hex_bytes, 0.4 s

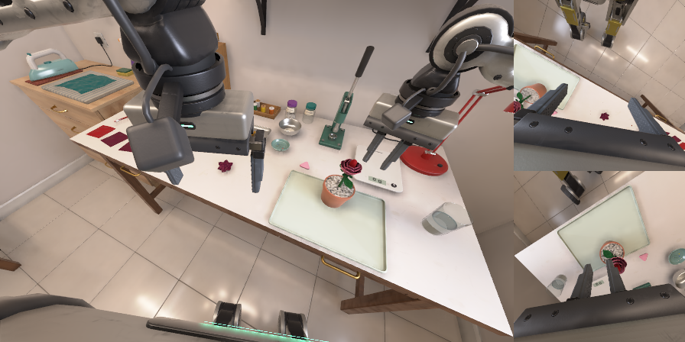R 258 261 260, 0 100 0, -76 0 65, 26. L -61 195 156, 0 100 0, -99 0 12, 110. Base. Camera 1306, 0 75 66, 100 0 0

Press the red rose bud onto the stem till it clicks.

98D6E67A7800800800C44800800800800800800000800800800
